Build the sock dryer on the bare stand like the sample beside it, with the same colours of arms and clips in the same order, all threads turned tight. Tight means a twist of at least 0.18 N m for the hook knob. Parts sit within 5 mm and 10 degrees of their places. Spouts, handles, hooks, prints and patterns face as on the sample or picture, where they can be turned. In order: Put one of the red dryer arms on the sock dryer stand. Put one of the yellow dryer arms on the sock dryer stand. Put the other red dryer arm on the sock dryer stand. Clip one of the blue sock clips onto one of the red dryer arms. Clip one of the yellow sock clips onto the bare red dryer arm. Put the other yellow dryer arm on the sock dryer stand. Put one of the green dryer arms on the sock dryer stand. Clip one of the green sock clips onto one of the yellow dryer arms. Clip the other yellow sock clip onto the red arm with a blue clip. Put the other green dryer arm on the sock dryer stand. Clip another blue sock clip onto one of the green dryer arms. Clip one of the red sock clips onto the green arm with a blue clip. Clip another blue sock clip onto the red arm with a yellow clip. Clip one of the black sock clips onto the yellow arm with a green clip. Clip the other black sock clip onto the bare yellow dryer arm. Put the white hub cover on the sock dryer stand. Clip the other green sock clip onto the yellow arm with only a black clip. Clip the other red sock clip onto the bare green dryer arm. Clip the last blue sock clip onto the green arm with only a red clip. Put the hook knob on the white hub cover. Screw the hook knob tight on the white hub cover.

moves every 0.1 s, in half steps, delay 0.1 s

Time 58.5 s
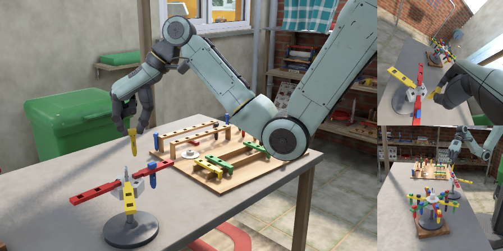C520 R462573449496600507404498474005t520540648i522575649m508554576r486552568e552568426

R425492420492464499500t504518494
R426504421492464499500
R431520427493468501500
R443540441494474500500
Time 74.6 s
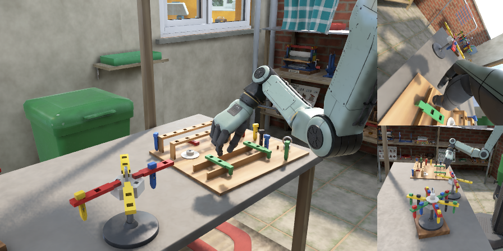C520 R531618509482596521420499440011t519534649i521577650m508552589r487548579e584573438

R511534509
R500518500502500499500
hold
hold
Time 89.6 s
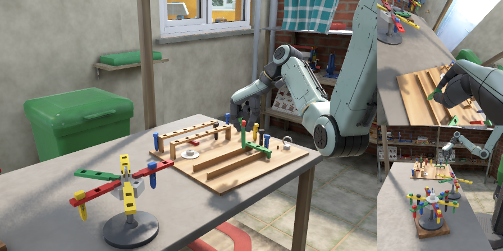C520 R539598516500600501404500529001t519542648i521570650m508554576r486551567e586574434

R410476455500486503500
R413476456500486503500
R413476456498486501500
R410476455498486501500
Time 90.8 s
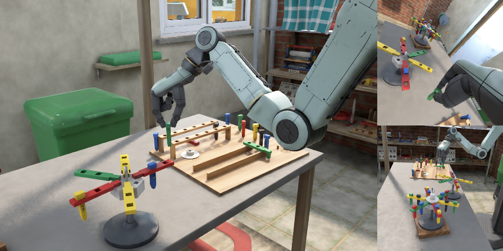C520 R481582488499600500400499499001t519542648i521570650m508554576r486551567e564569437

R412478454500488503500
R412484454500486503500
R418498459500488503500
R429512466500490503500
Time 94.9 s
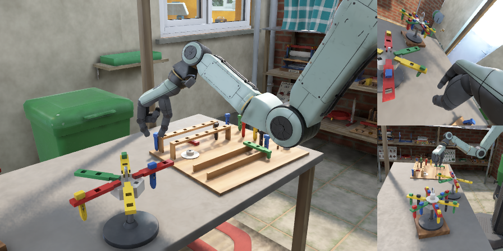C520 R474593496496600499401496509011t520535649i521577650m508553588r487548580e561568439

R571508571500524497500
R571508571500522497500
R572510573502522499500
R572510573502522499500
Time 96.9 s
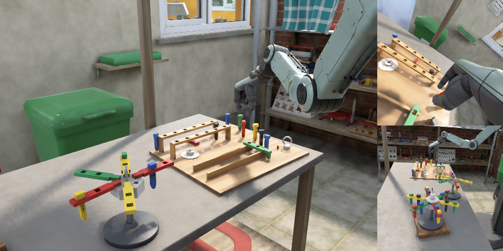C520 R558604578499600500447500585011t520535649i521577650m508552590r487548580e586554471

R556536557502518499500
R540542542502514499500
R521538522
R506526508
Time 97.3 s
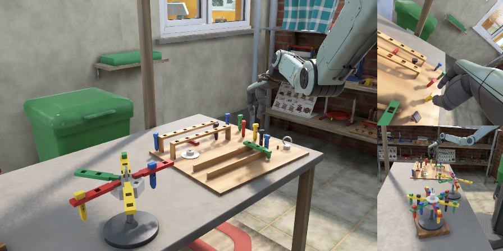C520 R569612589500600499458501591011t520535649i521577650m508552590r487548580e589548478

R498512501
R497502500
hold
hold
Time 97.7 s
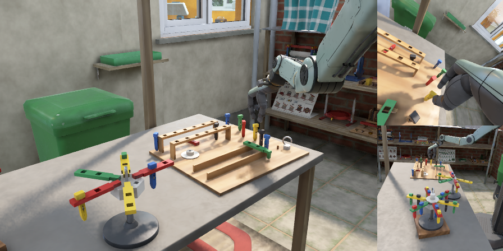C520 R569614589500600500458500591011t520535649i521577650m508552590r487548580e589547478

hold
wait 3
R497500500
hold
hold
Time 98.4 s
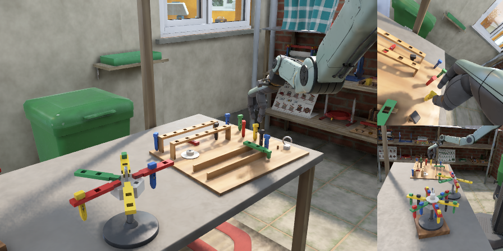C520 R569614589500600500458500591011t520535649i521577650m508552590r487548580e589548478

R500508500500504500500
R497518500500506500500
R496526498500504500500
R497526500500502500500t500503500i500498500
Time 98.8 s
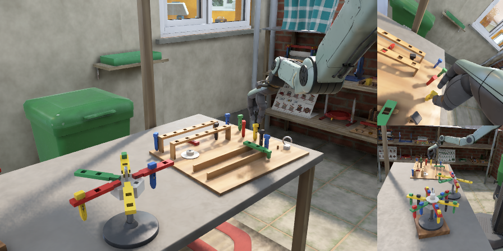C520 R569616589500600500460500592011t520535649i521577650m508552590r487548580e589548478

R500522500500502500500t500506500i501495500
R500516500
R500508500t500506500i501495500
Rt500505500i500495500
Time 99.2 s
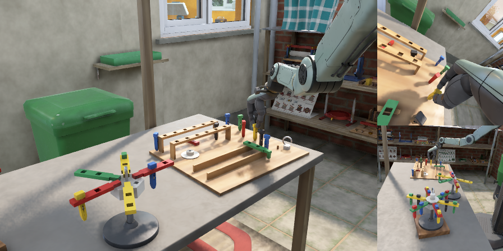C520 R569621589500600500461500592004t520539649i521573650m508552590r487548580e589547479

Rt500501500i500499500
Rt501508497i501492497m500500498r500500499
Rt501515494i502485494m500499496r500500496
Rt502521492i503480492
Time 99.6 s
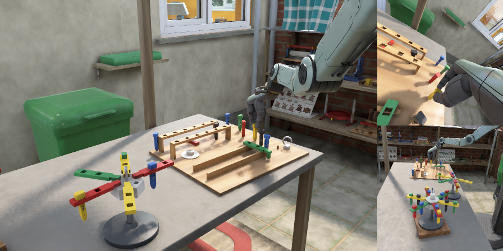C520 R569621589500600500461500592002t520541649i522572650m508553589r487548579e589547479

R500498500t502520493m500500496r500500496
R499486498m500500496r500500497
R496474495m500500496r500500497
R487462482500498500500m500500496r500501497
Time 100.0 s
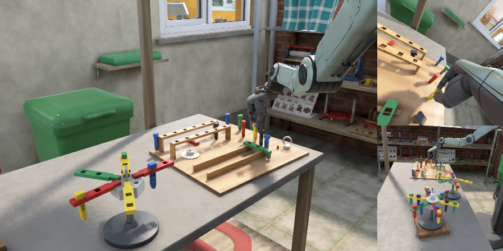C520 R569620589500600500461500592000t519542648i521570650m508552584r487548575e589547478

R479456468m500500496r500501497
R471456456500498500500
R462460443500496500500m500500496r500501497
R455468431500494500500
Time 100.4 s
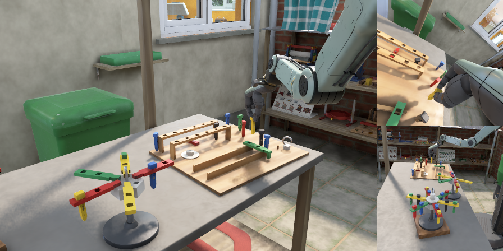C520 R563610581500600501460499592000t519542648i521570650m508552579r487549571e586557468

R448472423498494501500
R445474419497494500500m500501498r500501498
R445476416499494498500
R443478414498494501500
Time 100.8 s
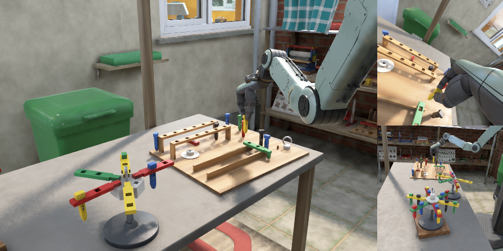C520 R553604567500600501456499590000t519542648i521570650m508553577r486550569e583564457

R442478416498494501500
R442476416498494501500
R442476416498494501500
R442478416497494500500
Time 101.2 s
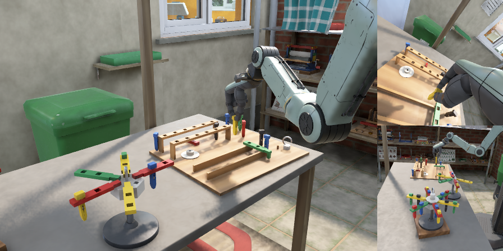C520 R540599548499600502453498588000t519542648i521570650m508553576r486551567e581570444

R443478417497494500500
R443476417498494501500
R443476414498494501500
R443476414500494500500
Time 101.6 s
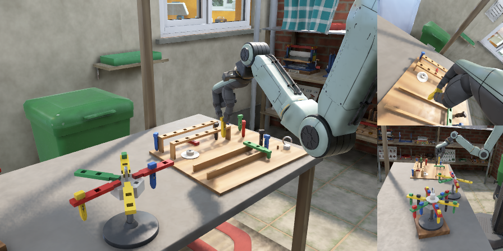C520 R526593527499600502448498586000t519542648i521570650m508553576r486551567e579574431

R443476417500494500500
R443478417498494501500
R442478416498494501500
R443476417498494501500
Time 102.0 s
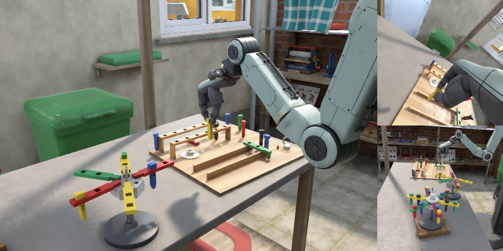C520 R514588511499600503445497584000t519542648i521570650m508553576r486551567e577575425

R443476417498494501500
R443476417497494500500
R443476417497494500500
R443476417498494501500
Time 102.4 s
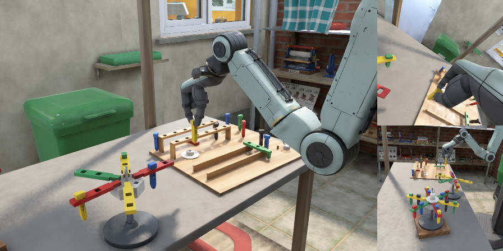C520 R501583492499600503442497581000t519542648i521570650m508553576r486551567e575576421

R445480416500494500500
R446486417500494500500
R447500424498494501500
R457514437498494501500
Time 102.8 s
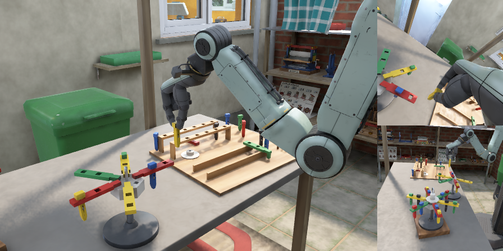C520 R489578473499600503439496579000t519542648i521570650m508553576r486551567e570575417

R475522464
R490524485
R499514498
R501504502
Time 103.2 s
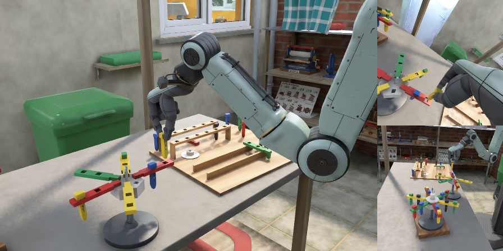C520 R482582464498600503437497577000t519542648i521570650m508553576r486551567e570576414

hold
hold
hold
hold
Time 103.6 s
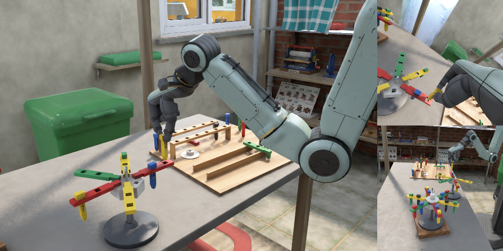C520 R482583464498600503437497577000t519542648i521570650m508553576r486551567e571576414

hold
R502500499
R502500499t504519493i503482493m500501500r500501500
hold
hold
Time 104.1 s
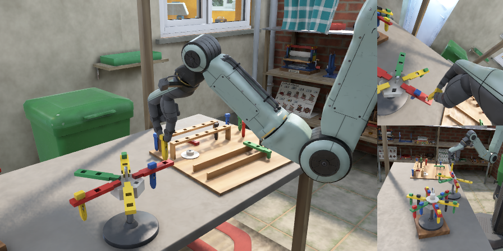C520 R482583464498600503437497577001t520543648i521571650m508554576r486552567e571576414

R500508500
R500516500
R500518500501500502500
R500518500
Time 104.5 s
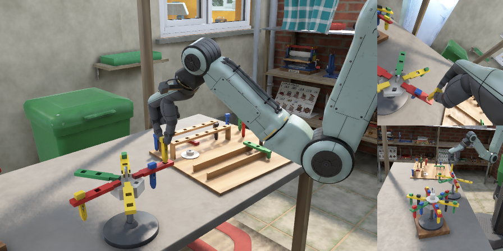C520 R482585464498600503437497577001t520543648i521571650m508554576r486552567e572576414

R502526499
R502534499
R502540499
R500544500
